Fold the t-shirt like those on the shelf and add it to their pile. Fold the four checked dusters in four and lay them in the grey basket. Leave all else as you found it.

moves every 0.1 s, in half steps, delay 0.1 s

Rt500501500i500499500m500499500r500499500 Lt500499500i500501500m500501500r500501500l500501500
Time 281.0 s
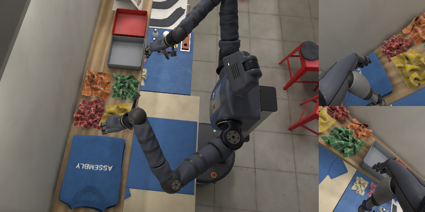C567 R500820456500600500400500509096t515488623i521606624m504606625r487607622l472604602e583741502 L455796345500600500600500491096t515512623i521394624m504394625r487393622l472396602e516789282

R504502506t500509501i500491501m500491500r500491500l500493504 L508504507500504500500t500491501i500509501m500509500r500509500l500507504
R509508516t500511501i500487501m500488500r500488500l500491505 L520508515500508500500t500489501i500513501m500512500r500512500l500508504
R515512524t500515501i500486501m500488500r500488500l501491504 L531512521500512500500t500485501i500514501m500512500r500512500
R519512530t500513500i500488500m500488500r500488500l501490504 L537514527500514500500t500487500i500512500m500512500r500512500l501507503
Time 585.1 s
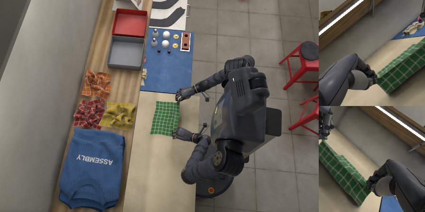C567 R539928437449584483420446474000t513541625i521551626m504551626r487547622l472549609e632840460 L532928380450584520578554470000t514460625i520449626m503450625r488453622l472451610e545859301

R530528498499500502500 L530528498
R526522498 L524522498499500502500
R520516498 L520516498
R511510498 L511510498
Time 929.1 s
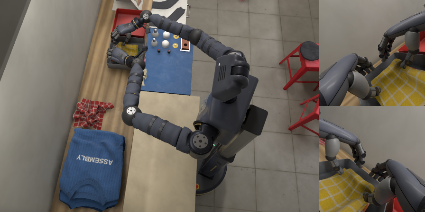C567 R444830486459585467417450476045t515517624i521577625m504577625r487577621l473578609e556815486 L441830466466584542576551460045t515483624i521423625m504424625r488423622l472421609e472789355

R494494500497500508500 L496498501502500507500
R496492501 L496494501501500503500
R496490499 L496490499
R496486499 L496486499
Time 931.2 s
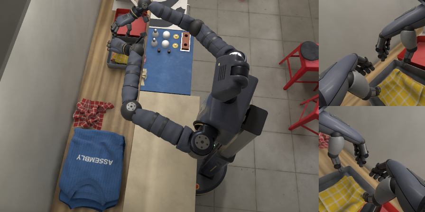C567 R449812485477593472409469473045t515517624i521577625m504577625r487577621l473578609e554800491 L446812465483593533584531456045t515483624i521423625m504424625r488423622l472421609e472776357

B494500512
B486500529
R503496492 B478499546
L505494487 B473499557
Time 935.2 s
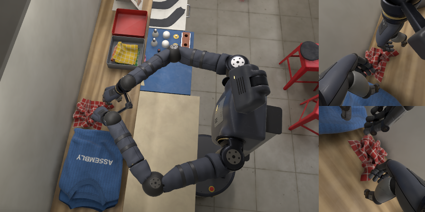C567 R443833393503599515403507478030t515525624i521569625m504570626r488570621l473572609e522798447 L437815360494599491566497425030t515476624i521431625m504430625r488430622l472428609e498773279

hold
hold
R496510499
R494520500
R494522500
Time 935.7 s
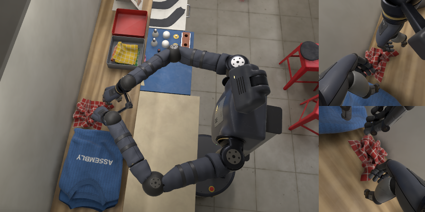C567 R443834393503599515403507477030t515525624i521569625m504570626r488570621l473572609e522798447 L437815360494599491566497425030t515476624i521431625m504430625r488430622l472428609e498773279

R494520500
R494518500
R496516501
R496514501
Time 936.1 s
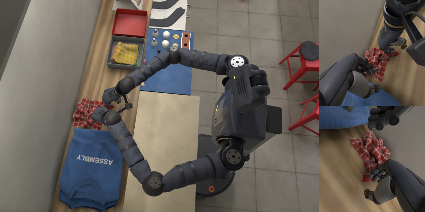C567 R441839393503599515403507477030t515525624i521569625m504570626r488570621l473572609e522800446 L437815360494599491566497425030t515476624i521431625m504430625r488430622l472428609e498773279

R496514501
R496512501
R495510502
R497506501
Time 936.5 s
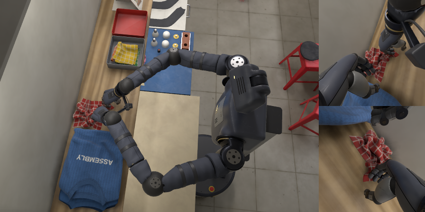C567 R440842393503599515403507477030t515525624i521569625m504570626r488570621l473572609e522802445 L437815360494599491566497425030t515476624i521431625m504430625r488430622l472428609e498773279

hold
Ri500500501
hold
R501500503
R504500508503498499500
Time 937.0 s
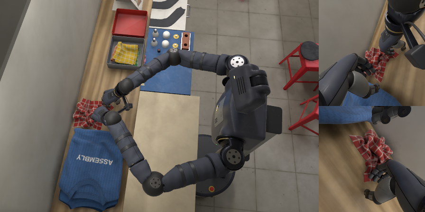C567 R440842393503599515403507477030t515525624i521569626m504570626r488570621l473572609e522802445 L437815360494599491566497425030t515476624i521431625m504430625r488430622l472428609e498773279

R507502515504496499500
R509502518504496501500
R511502518504496501500
R512502521
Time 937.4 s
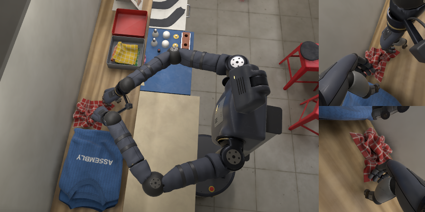C567 R441842396502599517403507475030t515525624i521569626m504570626r488570621l473572609e523802447 L437815360494599491566497425030t515476624i521431625m504430625r488430622l472428609e498773279

R512502521502498501500
R510502520e509494522
R509502522501498498500i499500499e509492522
R511502523501498498500e510500520 L499500502
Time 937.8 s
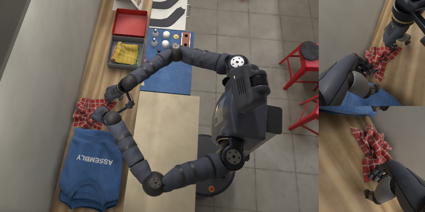C567 R443842400501598519404506474030t515525624i521569626m504570626r488570621l473572609e525802452 L437815360494599491566497425030t515476624i521431625m504430625r488430622l472428609e498773279

R512500521500498500500 L499502504
R511500523500498500500 L500502506
R511500523500496500500 L502504507498500499500
R511500523i501500501 L502506507
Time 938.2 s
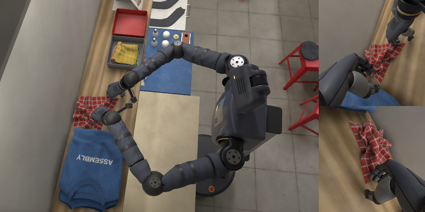C567 R446843405501598519404507472030t515525624i520569625m504570626r488570621l473572609e528802457 L437815360494599491566497425030t515476624i521431625m504430625r488430622l472428609e498773279

R513500523 L501508509
R513500523500498500500 L501510511
R513500523 L500510513500498500500
R512500525501498498500 L500510513498498499500
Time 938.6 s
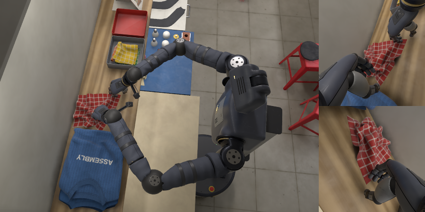C567 R449842410501598519405506470030t515525624i521569626m504570626r488570621l473572609e531803461 L437817362495599490566496425030t515476624i521431625m504430625r488430622l472428609e497773281

R512502525 L501510515
R514502528 L501512515499498497500
R514502526500498500500 L500512513
R514502526 L500510513
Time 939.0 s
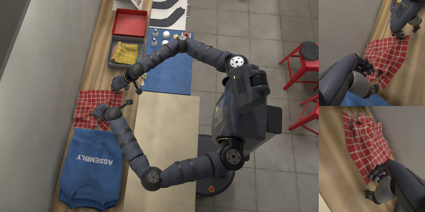C567 R451842416501598519405507469030t515525624i521569626m504570626r488570621l473572609e535803466 L437819365496599489567495426030t515476624i521431625m504430625r488430622l472428609e496774284

R514502526 L502510513e495496513
R516502529 L502510513498498499500
R515500530501498498500i500500499 L500508513
R516500529 L501508511
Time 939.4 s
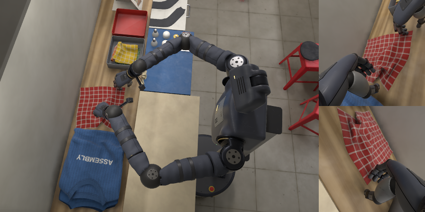C567 R455842421500598519405506468030t515525624i521569626m504570626r488570621l473572609e539803471 L437821368497599489568494427030t515476624i521431625m504430625r488430622l472428609e496774287

R516502529 L499508508
R516500529 L500506506
R514500526i500500501 L501504504
R509500518
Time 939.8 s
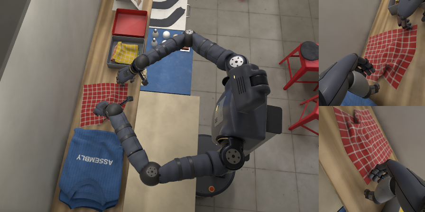C567 R458843428501598519406507468030t515525624i521569625m504570626r488570621l473572609e543803475 L437823370497599488568494427030t515476624i521431625m504430625r488430622l472428609e495775288

R504500506
hold
L500500500
Rt500499500 L502502501500498500500t500501500i500499500m500499500r500499500l500499500
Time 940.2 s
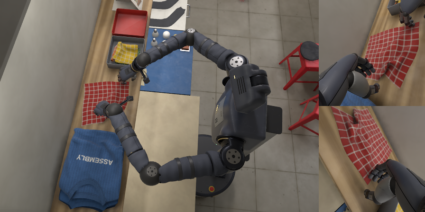C567 R459842430501598519406507468030t515525624i521569626m504570626r488570621l473572609e545802477 L437823370497599488568494427030t515476624i521431625m504430625r488430622l472428609e495775289

R500498500498500499500i500501500 L511512498500492500500
R502494501496502499500m500501500r500501500l500501500 L522524497500488500500t500502500i500499500r500498500
R502492501494504498500i500502500 L527530496502486501500i500499500m500499500r500499500
R500492500494506498500t500499501r500502500l500502500 L525528496502486501500i500499500m500499500r500499500l500499500
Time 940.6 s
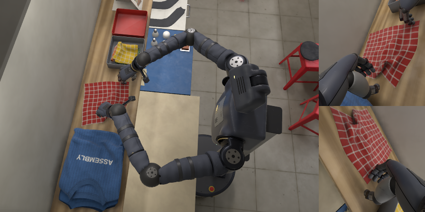C567 R460842430502598517405507468031t515524624i521570626m504570626r487570621l473572609e545802477 L441827370497599488573494432033t515477624i521430625m504429625r488429622l472427609e495775287

R499496497494508500500m500501500r500501500 L522528497500486500500i500499500
R499498496494510500500t500498500i500501500m500502500r500501500l500502500 L520528498500488500500t500501500i500499500m500499500r500499500l500498500
R498500495492510499500r500501500 L517524499500490500500
R496500492492510499500i500501500 L515522499500492500500
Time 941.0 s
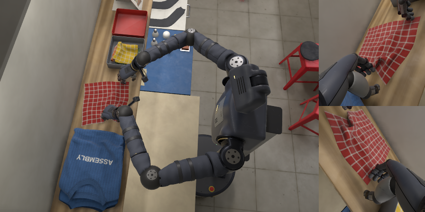C567 R459841429503599512404506474034t515522625i521571626m504572626r487572621l472574609e545803477 L445833369498599489579495439035t515478624i521428625m504428625r488428622l472426609e496778285

R498502493492510499500e498498499 L511522498500494500500
R498502495494508500500 L509522499500494500500e500504500
R499500497496506501500 L506520500e500504500
R501500498 L506516502500498500500e499506502
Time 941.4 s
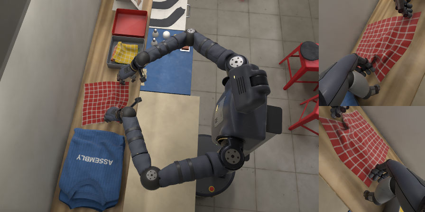C567 R459841428504600506402505480036t515522624i521572626m504572626r487573621l472575609e545803477 L448838369499599489582495443035t515478624i521428625m504428625r488427622l472425609e496779285

R502504501498502499500 L504516499500498500500e500506500
R500506500 L504514499
R500504500 L503514499
R500504500 L500512500500498500500
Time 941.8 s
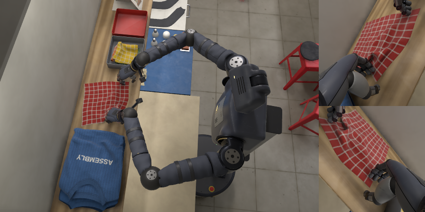C567 R459842428504600505402505482036t515522624i521572626m504572626r487573621l472575609e545803477 L448841369499599489583495444035t515478624i521428625m504428625r488427622l472425609e496781285

R500504500 L500506500
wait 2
Li500499500
R502500501 L503502499
R513500500 L515502499
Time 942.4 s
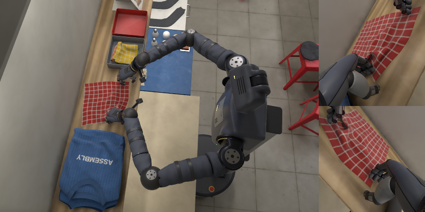C567 R459843428504600505402505482036t515521624i521572626m504572626r487573621l472575609e545804477 L448843369499599489583495445035t515478624i521428625m504428625r488427622l472425609e496781285

R525502502 L527502501
R531500502i500501499 L534502501
R531500502 L535502502500498500500
R527500503 L534502501
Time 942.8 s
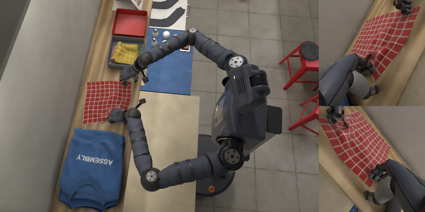C567 R463843428504600505402505482036t515522624i521572625m504572626r487573621l472575609e548804479 L453843369498599489583495445036t515478624i521427625m504428625r488427622l472425609e496781284

R523500501 L529502501
R523500501i500499501 L525502500i500501500
R523500501 L526502498501498498500e499496496
R521500501 L526502498e501494496
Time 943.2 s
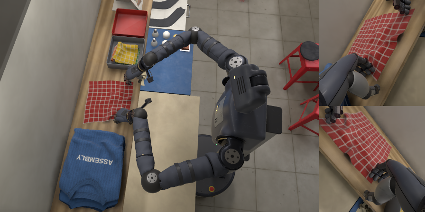C567 R469843428504600505402505482036t515522624i521573625m504572626r487573621l472575609e552804482 L460843369498599489584495446036t515478624i521427625m504428625r488427622l472425609e497782282

R519500500 L523502500
R518500502 L521502501
R516500501 L519502500501498498500
R515502501 L516502501
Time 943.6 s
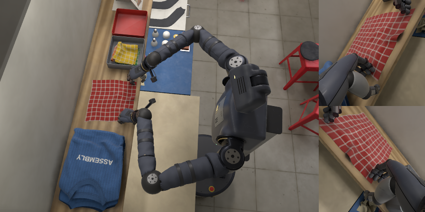C567 R473843429504600505402505482036t515522624i521572626m504572626r487573621l472575609e555804484 L465843369499599490584495446035t515478624i521428625m504428625r488427622l472425609e497781281

R513502500 L515502501
R513502500499502504500 L513502498503498503500
R513502500497502508500 L513504498506498506500
R513504500497500514500 L513506498509498511500
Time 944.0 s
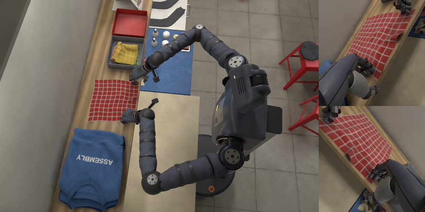C567 R476843429503600505402504482036t515522624i521572626m504572626r487573621l472575609e558804485 L468843369498600491585497448035t515478624i521428625m504428625r488427622l472425609e497782280

R512506502497500520500i500500499 L511506498511498517500
R512508502495500526500 L512508496514498520500
R512508502494502530500 L512510496516498522500
R513508500494502530500 L511510498517498525500e510528482
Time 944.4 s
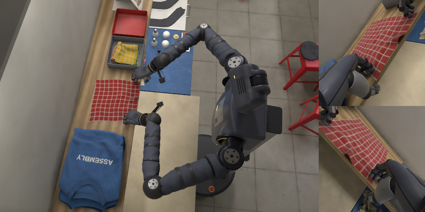C567 R478844429488599502402489483036t515522624i521572625m504572626r487573621l472575609e565806488 L470844369487599500586511449036t515478624i521428625m504428625r488427622l472425609e499786276

R511508499494500530500i500500501 L511510498516500527500
R508508501494500530500 L509510499516500527500
R506508500495502528500 L507510498517498525500
R507508498495502526500 L509510499516498522500
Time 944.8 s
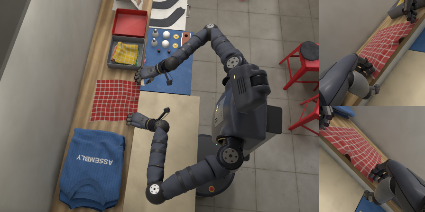C567 R480845429466594498407466484036t515522624i521572626m504573626r487573621l472575609e576809491 L472845369468594512581534453036t515478624i521428625m504428625r488427622l472425609e501793272

R507508498495500526500 L507508498512498521500
R506508500496500524500 L506508500512500521500
R506508500496502524500e528520497 L504508499512500521500e510530495
R506506500496502524500 L504508499512498521500e509528499
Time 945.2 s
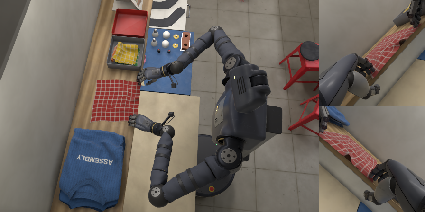C567 R480847428448586495415448486036t515522624i521572626m504573626r487573621l472575609e584814491 L473847369453586521575552458036t515478624i521428625m504427625r488427622l472425609e504801270

R504508499497500522500 L504508499512498521500
R503508499497500522500 L504508499512498521500
R503506499496502524500 L503508499512498521500
R503506499496502524500 L504508501512500521500
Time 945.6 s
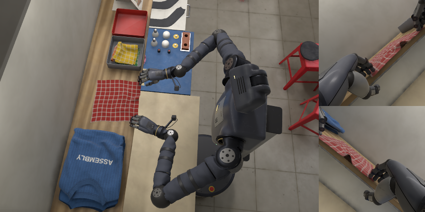C567 R481848428434575493426434489036t515522624i521572626m504573626r487573621l472575609e590819489 L474848369440575528566566465036t515478624i521428625m504428625r488427622l472425609e506808269

R503506499497500522500 L502508501511500518500
R502506501499500515500 L502506501507500511500
hold
hold
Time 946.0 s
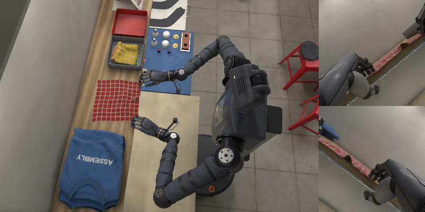C567 R481849428424564492437423490036t515522624i521573626m504573626r487573621l472575609e596827485 L474849370431564533557577470036t515478624i521427625m504427625r488427622l472425609e509814269

hold
R500496500502502501500t500499500i500501499m500501499r500501500l500501500
R498494499503504499500t500498500m500501500r500502500l500502500
R494494498503504499500 Li500502500
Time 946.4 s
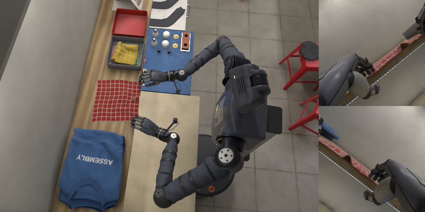C567 R481848428423564494437423491037t515521624i521573625m504573625r487573621l472575609e596827484 L474849370431564533557577470036t515478624i521427625m504427625r488427622l472425609e509814270

R488498498504504501500i500501500m500501500
R485500499
R487502500502502501500
R492504499
